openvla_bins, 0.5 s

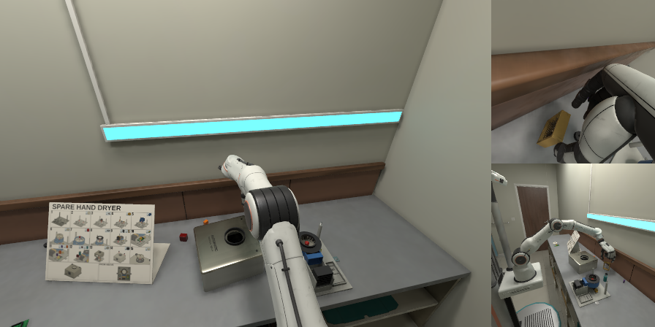R 39 195 1033, 1 89 46, 74 -31 60, 49, tips 21 19 176, 21 115 178, 9 62 105, -14 57 93, -31 55 85. Base. Camera 776, 0 -88 -47

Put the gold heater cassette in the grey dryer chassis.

129 133 133 128 128 128 91 128 128 128 128 128 128 128 128 128 128 128 128 128 128 128 128 128 128
